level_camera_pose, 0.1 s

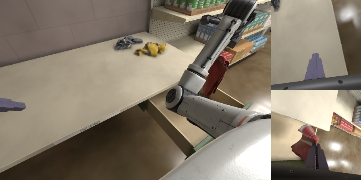R 368 311 541, 30 83 47, 66 -53 53, 4. L -383 341 273, 9 84 54, 49 43 -76, 0. Base. Head -32 44. Camera 1330, 0 70 72, 100 0 0
R592578385530583547566447553004 L404585318509584554549543424000 B500500500 E500500

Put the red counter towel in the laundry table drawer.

R599582387530584544568448552005 E501500
